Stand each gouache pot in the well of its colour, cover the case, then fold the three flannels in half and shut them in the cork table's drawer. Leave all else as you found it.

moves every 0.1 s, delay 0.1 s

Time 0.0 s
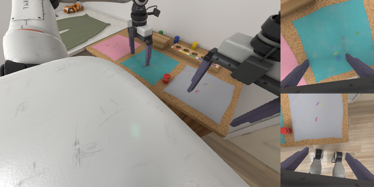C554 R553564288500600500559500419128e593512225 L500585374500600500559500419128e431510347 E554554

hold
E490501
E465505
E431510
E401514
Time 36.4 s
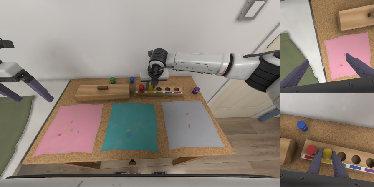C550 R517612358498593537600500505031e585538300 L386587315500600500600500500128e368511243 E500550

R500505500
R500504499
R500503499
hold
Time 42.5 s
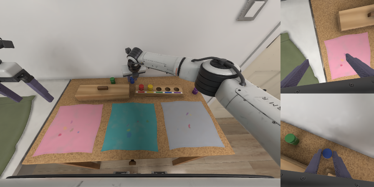C550 R487616381487589544596500529038e552544303 L386587315500600500600500500128e368511243 E500550

hold
R500500500500500500497
hold
R500500500500500500497
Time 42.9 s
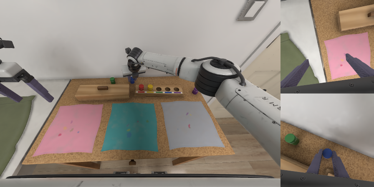C550 R487616381487589544596500529032e552544303 L386587315500600500600500500128e368511243 E500550

hold
R500500500500500500497
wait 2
R500496500
R500492500
R500485500
R500480500499500500500
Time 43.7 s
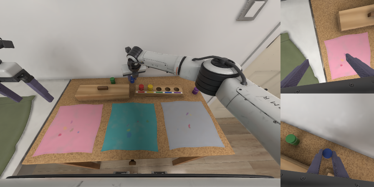C550 R487614381487589544596500529031e553542303 L386587315500600500600500500128e368511243 E500550

R501479500
R503483500
R513488498
R523491497
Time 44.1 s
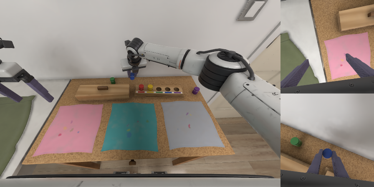C550 R489605381487589543596500529031e557538304 L386587315500600500600500500128e368511243 E500550

R533494497
R538496496
R539498494
R537499493
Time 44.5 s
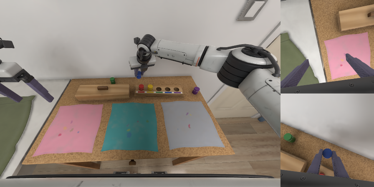C550 R503603379487589544596500529031e573536303 L386587315500600500600500500128e368511243 E500550

R534500493
R532500493
R531500491
R531500490
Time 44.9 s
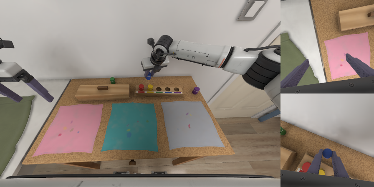C550 R518603376487589543596500529031e588536299 L386587315500600500600500500128e368511243 E500550

R531500489
R530500488
R528501486
R526501485
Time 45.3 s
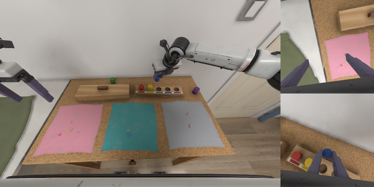C550 R532603370487589543596500529031e600535293 L386587315500600500600500500128e368511243 E500550

R523503482
R520505480
R516506481
R513506484
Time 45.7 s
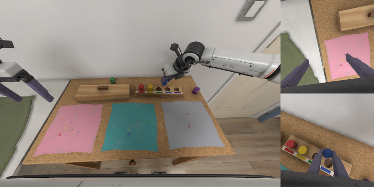C550 R541604362487589543596500529031e610536286 L386587315500600500600500500128e368511243 E500550

R509505489
R505503493
hold
hold
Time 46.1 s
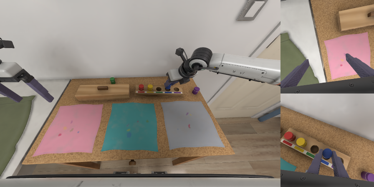C550 R545606358487589543596500529031e613536284 L386587315500600500600500500128e368511243 E500550

hold
R500500500
hold
R500502499
R501504499
R501505499
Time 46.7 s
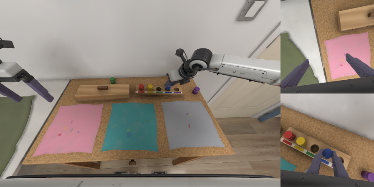C550 R545607358487589543596500529031e613537284 L386587315500600500600500500128e368511243 E500550

R501505500
R500505500501500500500
R500505500
R500505500
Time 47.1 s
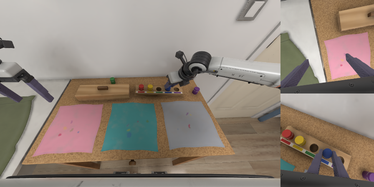C550 R545609358487589544596500529031e613538283 L386587315500600500600500500128e368511243 E500550

R500505500
R499506500
R500506500
R500505500
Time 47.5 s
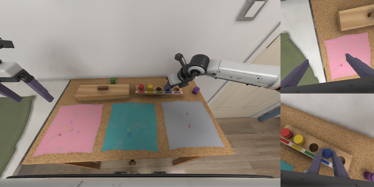C550 R545612358487589544596500529031e613539284 L386587315500600500600500500128e368511243 E500550

R500504500
R500504500
hold
R500502500
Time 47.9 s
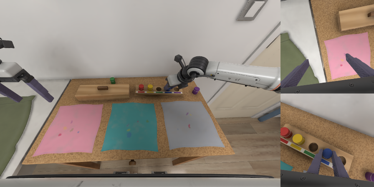C550 R545613358487589544596500529031e613539284 L386587315500600500600500500128e368511243 E500550

hold
hold
R500502500499501500511
hold
R500502500500500500500
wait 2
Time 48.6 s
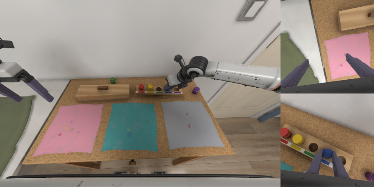C550 R545613358487589544596500528042e613540284 L386587315500600500600500500128e368511243 E500550

R500500500
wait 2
R500496500
R500492500
R500485500
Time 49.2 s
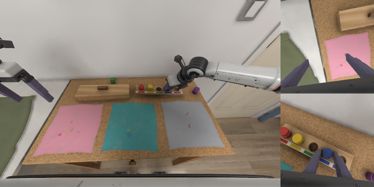C550 R545612358487589544596500528042e613539284 L386587315500600500600500500128e368511243 E500550

R501481500
R502482499499500500500
R505487499498501499503
R514492499497502499500
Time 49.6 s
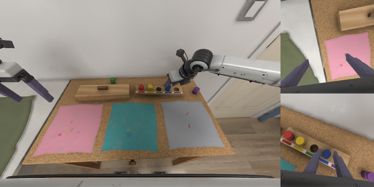C550 R546605357487589543596500528042e614536283 L386587315500600500600500500128e368511243 E500550

R523495498495504499505
R532497498493506499500
R538497498492507498506
R541498497492507498500
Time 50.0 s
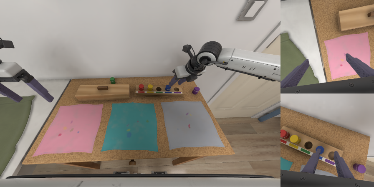C550 R557603357492593536598501521050e617534280 L386587315500600500600500500128e368511243 E500550

R542499497492507498500
R541500498492506498500
R538501499493506499500
R533505500494505499500
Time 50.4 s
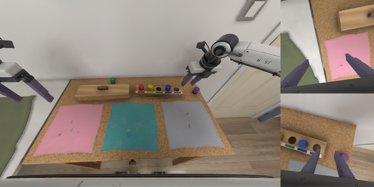C550 R575603355497597525599500511050e620533276 L386587315500600500600500500128e368511243 E500550

R529508500495504499500
R524509500496503499500
R519509500497502500500
R513507500498502500500
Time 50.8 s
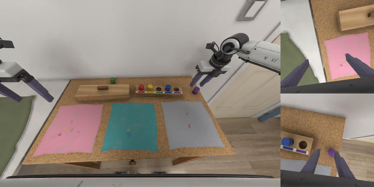C550 R587606355499598518600500506050e621534275 L386587315500600500600500500128e368511243 E500550

R508504501
R504502500
hold
R500500500
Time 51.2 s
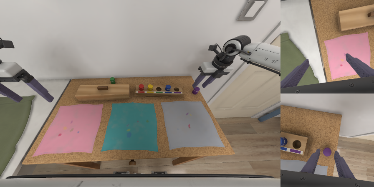C550 R590608355499599517600500504050e621535275 L386587315500600500600500500128e368511243 E500550

hold
hold
R500504500e500496501
R500508500500500499497e499500500
R499513501e498505502
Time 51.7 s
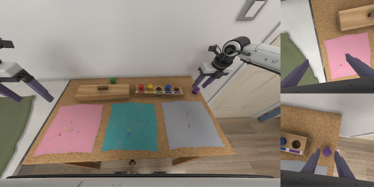C550 R590609355500598517600500504050e621535275 L386587315500600500600500500128e368511243 E500550

R499518500e498506502
R500516500
R500511500
hold
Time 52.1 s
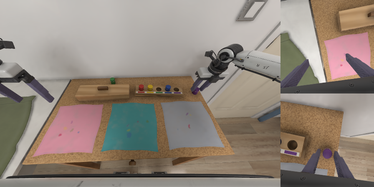C550 R590616355500599517600499504047e620537276 L386587315500600500600500500128e368511243 E500550

hold
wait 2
R500500500500500500497
hold
hold
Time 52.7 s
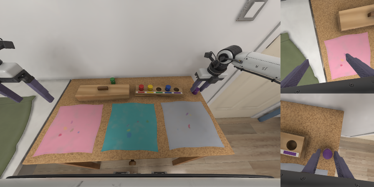C550 R590616355500599517600499504044e620537276 L386587315500600500600500500128e368511243 E500550

R500500500500500500497
hold
R500500500500500500497
hold
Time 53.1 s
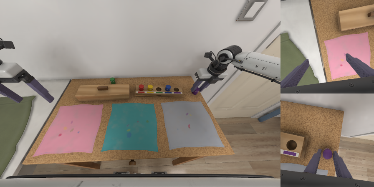C550 R590616355500599517600499504038e620537276 L386587315500600500600500500128e368511243 E500550

R500500500500500500497
hold
R500500500500500500497
hold
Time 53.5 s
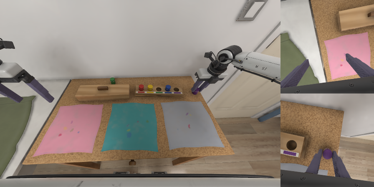C550 R590616355500599517600499504032e620537276 L386587315500600500600500500128e368511243 E500550

R500500500500500500497
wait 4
R500496500500500500497
R500491500
R500484500
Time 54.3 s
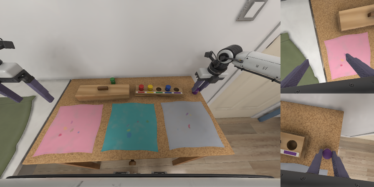C550 R590615355500599517600499504031e621537276 L386587315500600500600500500128e368511243 E500550

R500479500500500501500
R498480500
R492485501
R479490502
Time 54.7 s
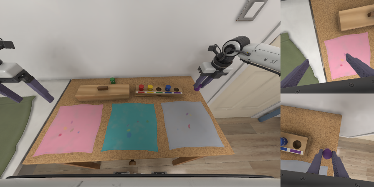C550 R588607356499599517600500504031e621534276 L386587315500600500600500500128e367511243 E500550

R467493503
R462497502
R463500502
R465502501
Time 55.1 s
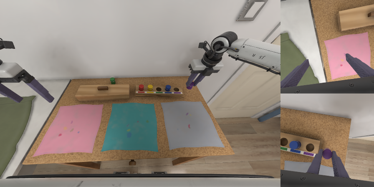C550 R573605357499599517600500504031e615534282 L386587315500600500600500500128e368511243 E500550

R468503500
R473503500e488498511
R479503501
R485502501
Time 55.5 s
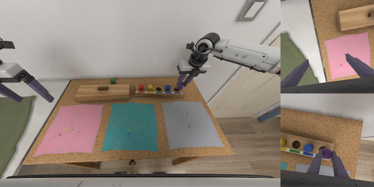C550 R561606357499599517600500504031e609533287 L386587315500600500600500500128e368511243 E500550

R491502500
hold
hold
hold
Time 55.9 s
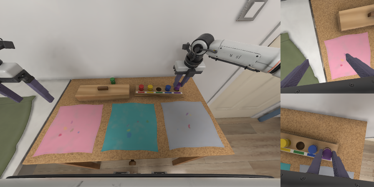C550 R559607357499599517600500504031e608534288 L386587315500600500600500500128e368511243 E500550

hold
R500501500
R500502500
R501504500
R501505500
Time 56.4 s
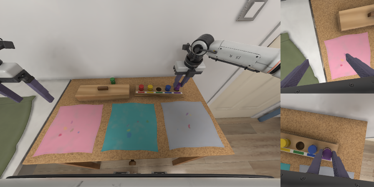C550 R559608357499599517600500504031e608534288 L386587315500600500600500500128e368512243 E500550

R501505500
R500505500
R500505500
R500505500
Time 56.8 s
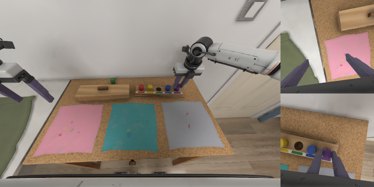C550 R559610357499599517600500504031e608535288 L386587315500600500600500500128e368512243 E500550

R500506500
R499506500
R500506500
R500505500
